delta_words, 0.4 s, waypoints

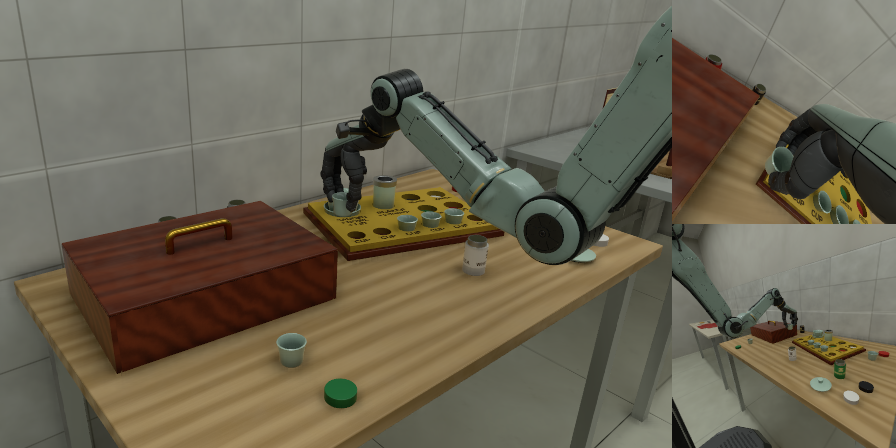R 27 411 1088, -1 100 1, -50 -2 87, 35, tips 20 27 149, 31 81 150, 8 82 150, -14 52 67. Base. Camera 555, 1 40 92, 100 -3 0

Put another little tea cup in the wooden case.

R right 31 down 50 away 68 ccw 2 close 15t501512498i499494499m500493498r500500500 B500500500
